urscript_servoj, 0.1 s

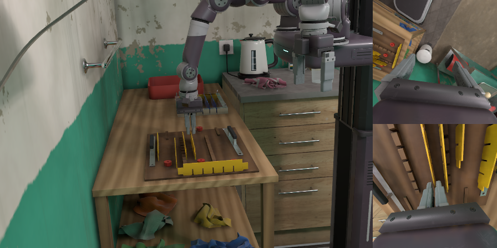R joints -19 75 7 79 1 20 108, 477 -46 54, 0 0 -100, 100 0 0, 10. L joints 63 1 32 119 0 28 -42, 187 434 317, -1 0 -100, -35 94 0, 94. Torso joints 917. Base. Camera 560 1507 571, -4 -95 -30, -100 6 -6
servoj([-0.3256, 1.3061, 0.1153, 1.3757, 0.0124, 0.3442, 1.8812]) # right
rq_move(228) # right
servoj([1.0957, 0.0149, 0.5582, 2.0794, -0.0049, 0.4933, -0.7331]) # left
rq_move(0) # left
set_torso([0.917])
set_base([0.000, 0.000, 0.0000])

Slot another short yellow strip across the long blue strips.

servoj([-0.3266, 1.3160, 0.1174, 1.3689, 0.0122, 0.3365, 1.8822]) # right
servoj([1.0965, 0.0149, 0.5584, 2.0796, -0.0049, 0.4930, -0.7338]) # left
set_base([0.000, 0.000, 0.0001])
